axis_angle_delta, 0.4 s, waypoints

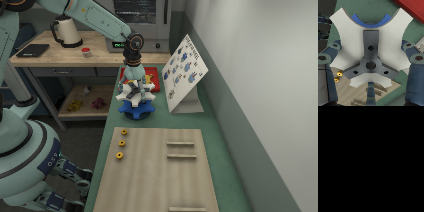R 439 268 131, 0 -1 -100, 100 6 0, 127, tips 0 -72 148, 61 36 148, -62 36 148. Base. Camera 539 -347 631, 2 72 -70, 100 0 3

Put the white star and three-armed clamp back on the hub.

position: -0.1 0.0 -0.5; rotation: 0.53 -0.84 0.13 0.1; gripper: 11.2; thumb: 0.0 4.4 -0.2; index: -5.8 -3.4 -0.9; middle: 5.9 -3.6 -0.9
